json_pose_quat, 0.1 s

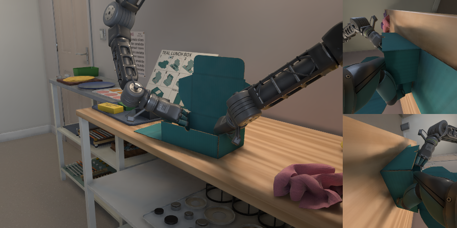R 11 -110 888, 70 3 -72, -11 99 -6, 5, tips 14 42 122, 21 62 124, 4 61 124, -12 62 121. L 1 116 902, 83 7 -56, -8 100 0, 0, tips 18 -37 106, 19 -51 107, 6 -45 63, -10 -43 56. Base. Camera -777 -700 1250, 64 72 -27, 75 -66 0
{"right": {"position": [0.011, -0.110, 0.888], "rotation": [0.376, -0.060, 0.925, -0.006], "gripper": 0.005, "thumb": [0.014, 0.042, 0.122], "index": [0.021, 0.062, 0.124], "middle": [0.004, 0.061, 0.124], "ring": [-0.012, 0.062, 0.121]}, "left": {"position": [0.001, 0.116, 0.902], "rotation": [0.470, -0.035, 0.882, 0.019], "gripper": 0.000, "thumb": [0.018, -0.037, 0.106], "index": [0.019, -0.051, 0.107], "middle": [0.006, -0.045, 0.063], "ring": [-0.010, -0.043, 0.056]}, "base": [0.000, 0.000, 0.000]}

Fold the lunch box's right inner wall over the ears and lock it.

{"right": {"position": [0.013, -0.109, 0.886], "rotation": [0.365, -0.060, 0.929, -0.006], "gripper": 0.000, "thumb": [0.015, 0.049, 0.119], "index": [0.021, 0.058, 0.123], "middle": [0.004, 0.058, 0.123], "ring": [-0.012, 0.060, 0.121]}, "left": {"position": [0.000, 0.116, 0.901], "rotation": [0.470, -0.034, 0.882, 0.018], "thumb": [0.019, -0.049, 0.099], "index": [0.021, -0.041, 0.101]}}
